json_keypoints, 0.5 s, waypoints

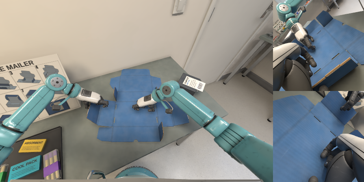R 452 -41 -1, 1 0 -100, 9 100 0, 30, tips 16 16 107, 16 78 107, 6 44 74. L 435 196 62, 1 -9 -100, -6 99 -9, 30, tips 16 -16 107, 16 -78 107, 6 -44 74. Base. Head 0 52. Camera 138 0 582, 62 0 -79, 0 -100 0
{"right": {"points": [450.5, -41.0, 119.3, 449.8, -65.5, -0.8, 454.2, -15.9, -0.6], "thumb": [15.8, 15.9, 106.9], "index": [15.9, 77.9, 107.5], "middle": [6.0, 43.6, 74.4]}, "left": {"points": [433.4, 206.6, 181.8, 433.0, 220.4, 60.0, 436.0, 170.6, 64.6], "thumb": [15.8, -15.6, 107.3], "index": [16.0, -78.0, 107.5], "middle": [6.1, -43.6, 74.1]}, "base": [0.0, 0.0, 0.000], "head": [0.000, 0.908]}

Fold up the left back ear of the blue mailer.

{"right": {"points": [451.0, -42.8, 103.2, 449.3, -67.5, -17.0, 453.5, -16.8, -16.7], "thumb": [12.8, 15.9, 107.9], "index": [14.9, 79.6, 108.9], "middle": [6.0, 43.6, 74.1]}, "left": {"points": [436.2, 129.4, 229.5, 435.5, 142.4, 107.7, 438.4, 93.7, 112.4], "thumb": [15.9, -15.8, 106.9], "index": [16.0, -78.1, 107.4], "middle": [6.1, -43.6, 74.2]}, "base": [-0.1, -0.1, 0.000]}
